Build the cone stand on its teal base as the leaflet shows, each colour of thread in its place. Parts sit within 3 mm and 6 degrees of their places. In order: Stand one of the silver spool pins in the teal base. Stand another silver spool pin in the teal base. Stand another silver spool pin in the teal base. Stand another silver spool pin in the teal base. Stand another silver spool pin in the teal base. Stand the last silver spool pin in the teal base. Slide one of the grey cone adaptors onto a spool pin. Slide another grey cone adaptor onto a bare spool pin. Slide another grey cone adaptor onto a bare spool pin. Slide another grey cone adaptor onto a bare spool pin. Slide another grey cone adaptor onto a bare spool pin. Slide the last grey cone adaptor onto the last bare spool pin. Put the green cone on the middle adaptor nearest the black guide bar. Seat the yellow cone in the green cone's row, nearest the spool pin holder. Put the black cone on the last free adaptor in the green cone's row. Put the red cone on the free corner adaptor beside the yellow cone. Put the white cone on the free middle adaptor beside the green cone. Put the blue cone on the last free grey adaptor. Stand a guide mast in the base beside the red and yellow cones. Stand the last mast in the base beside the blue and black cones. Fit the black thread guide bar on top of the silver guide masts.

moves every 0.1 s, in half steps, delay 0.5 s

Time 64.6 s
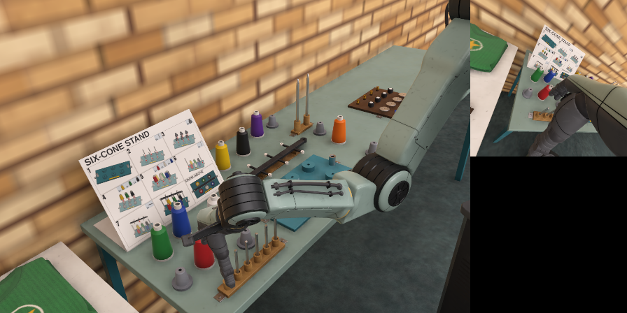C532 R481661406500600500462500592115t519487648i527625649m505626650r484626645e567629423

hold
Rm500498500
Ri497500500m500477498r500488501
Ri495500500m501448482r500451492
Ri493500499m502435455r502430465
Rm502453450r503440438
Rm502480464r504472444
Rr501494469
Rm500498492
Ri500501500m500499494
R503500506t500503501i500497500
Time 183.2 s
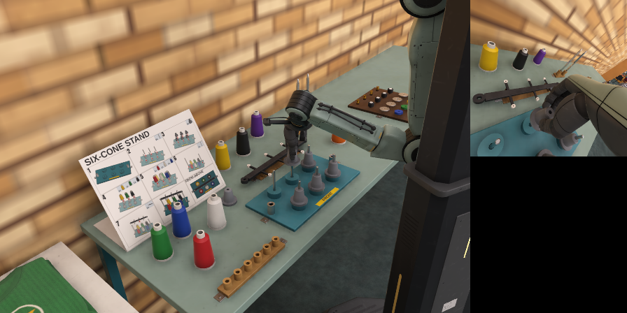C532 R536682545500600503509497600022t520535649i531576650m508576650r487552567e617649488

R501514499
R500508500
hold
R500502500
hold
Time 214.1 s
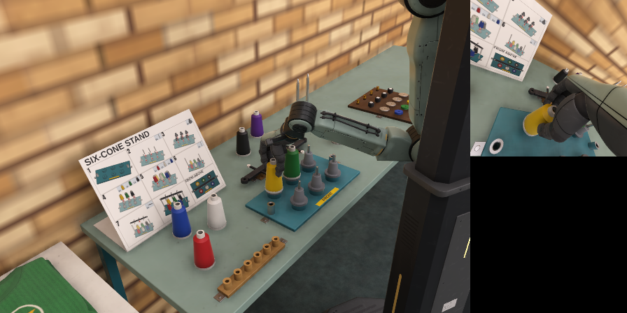C532 R519684527498600502458497591041t519524649i531585650m508584650r487552568e620649490

R489436531500494500500i500508500m500509500r500499506
R480460559501490499500t500496500r500499507
R472492585501486499500r500498505
R468508598500486500500r500498505
R468514600500486500500
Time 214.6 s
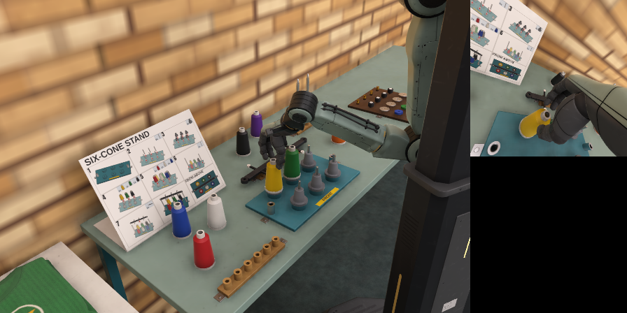C532 R519675527498600503458497591050t519520648i531590650m508589650r487551569e617649491

R468516600501486501500
R468516600501486501500
R468516600503486500500
R468516600503486500500
R468516600501486501500
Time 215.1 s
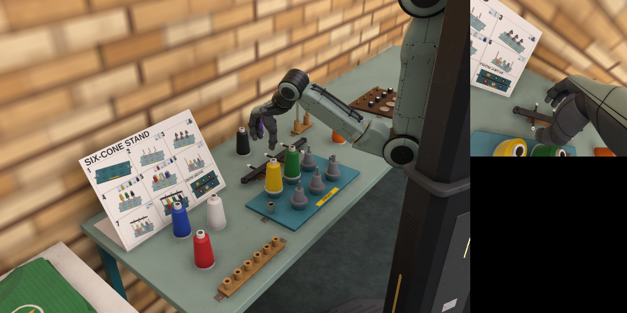C532 R512669547499600502448498585062t519515648i531596650m508596650r487548579e605650492

R468516600501486501500
R469516596501486501500
R472516588501486501500
R475512574501490501500
R479510558501492501500
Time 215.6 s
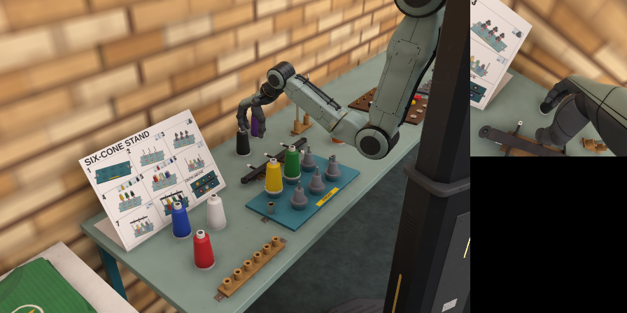C532 R503673575499600501436498577062t519515648i531596650m508596650r487548580e591649502

R486508540
R493506524
R496502510
hold
R499500501
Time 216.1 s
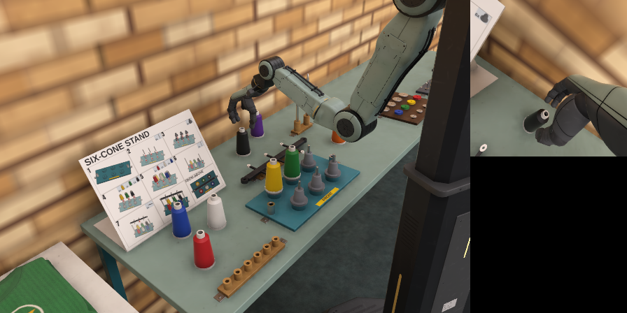C532 R496676599498600501427498569062t519515648i531596650m508596650r487548580e579643519

hold
hold
hold
R501514499t500504500i500497500m500497500
R503528500t500503500i500499500m500499500
R501544501t500507500i500497500m500497500r500500499
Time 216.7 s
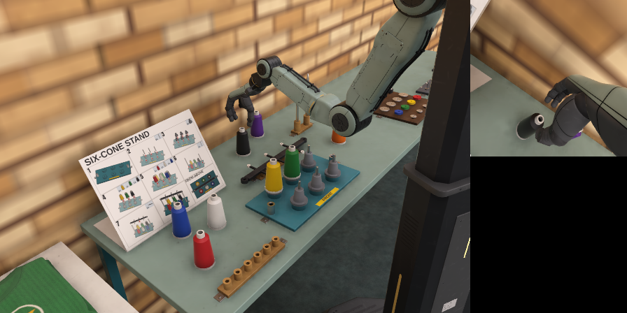C532 R494677604498600502427497568062t519515648i531596650m508596650r487548580e576641523

R500552500t500502500i500498500r500500501
R501552499t500503500r499500500
R500544500501500501500t501508499i500495499m500495499r500500498
R500532500t500499500i500499500m500499500r500501500
R500520500t500498500r500500501
hold
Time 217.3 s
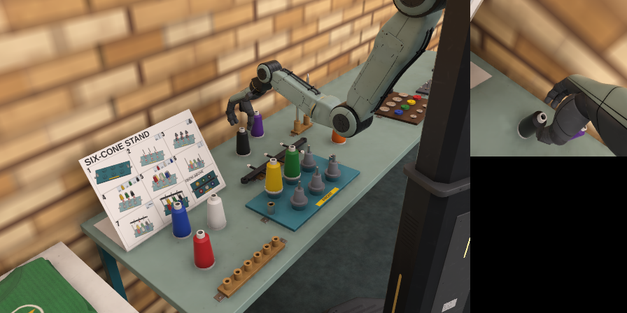C532 R494683604498600502426497568057t519518648i531594650m508595650r487548579e577641522

hold
R500500500
hold
Rt500501500i500498500m500499500
Rt500505500i500494500m500495500
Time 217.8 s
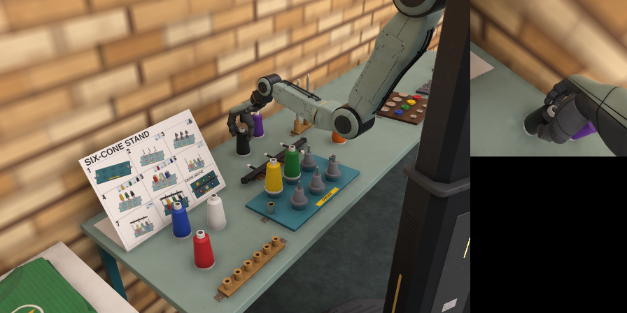C532 R494694604498600502427497568050t520522648i531591650m508591650r487549579e578642521

hold
Ri500494500m500495500
Rt500499500i500494500m500495500
Ri500494500m501495500
Ri500499500m501495500
Rm500495500
Rt500504500i500497499m500499500
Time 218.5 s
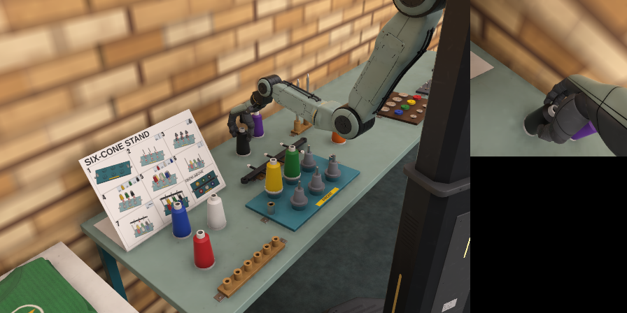C532 R494694604497600502427497568044t520524648i531587650m508588650r486548580e578642521

Rt501510499i499493499m500498499r500500497
R500498500r500500496
R500492500t501511498m500496498
R503482500t501511498i499494498r500500496
R508466500t501513498i499492498m499494498
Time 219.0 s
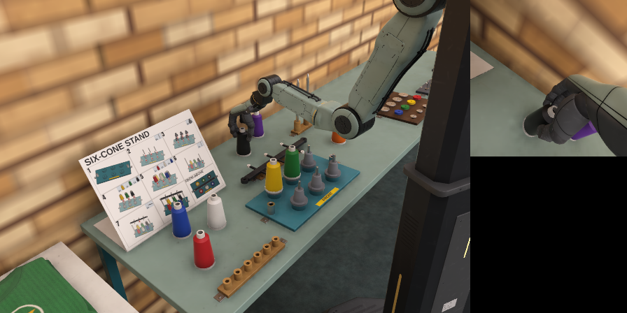C532 R494694604497600502427497568042t519522648i531583650m508582650r486548580e578642521

R518454499r500500497
R537446497t501514498r500501497
R555446496t501515497i499491498m500493498r500501497
R571446494t501517497r500501497
R581444496r500501497
